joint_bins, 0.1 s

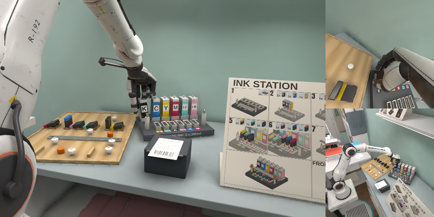R joints -5 29 89 -15 28 2, 781 70 86, 2 -2 -100, 100 2 2, 38, tips 21 37 177, 34 95 178, 9 97 178, -14 57 91, -30 56 81. Torso joints 471. Base. Camera -72 -251 347, 93 23 -28, 24 -97 2

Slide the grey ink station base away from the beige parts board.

128 128 128 128 128 128 70 128 128 128 128 128 128 128 128 128 128 128 130 128 128 129 128 128 128 128
